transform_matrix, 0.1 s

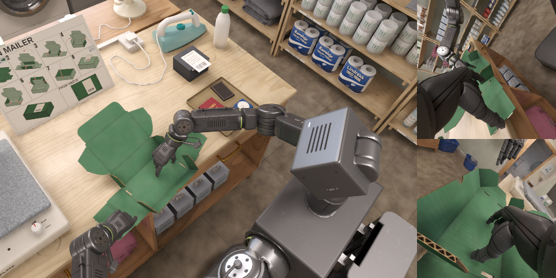R 520 10 874, 1 1 -100, 2 100 1, 45, tips 13 0 104, 13 79 106, 5 36 62, -8 34 56, -18 33 50. L 433 269 946, 28 -4 -96, 3 100 -3, 60, tips 13 10 103, 13 -89 104, 5 -37 62, -8 -34 56, -18 -33 50. Base. Camera 80 405 1945, 32 -46 -83, -74 -66 9
right matrix: -1.000 0.018 0.008 0.520 0.018 1.000 0.006 0.010 -0.008 0.007 -1.000 0.874; gripper: 0.045; thumb: 0.013 0.000 0.104; index: 0.013 0.079 0.106; middle: 0.005 0.036 0.062; ring: -0.008 0.034 0.056; little: -0.018 0.033 0.050
left matrix: -0.960 0.026 0.280 0.433 0.016 0.999 -0.036 0.269 -0.281 -0.030 -0.959 0.946; gripper: 0.060; thumb: 0.013 0.010 0.103; index: 0.013 -0.089 0.104; middle: 0.005 -0.037 0.062; ring: -0.008 -0.034 0.056; little: -0.018 -0.033 0.050
base: 0.000 0.000 0.000

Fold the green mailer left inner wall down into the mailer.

right matrix: -1.000 0.022 0.002 0.519 0.022 1.000 0.001 0.009 -0.002 0.001 -1.000 0.864; gripper: 0.029; thumb: 0.017 0.007 0.105; middle: 0.005 0.037 0.062
left matrix: -0.885 0.088 0.458 0.421 0.088 0.996 -0.022 0.292 -0.458 0.021 -0.889 0.933; middle: 0.004 -0.037 0.063; ring: -0.008 -0.034 0.055; little: -0.018 -0.033 0.049
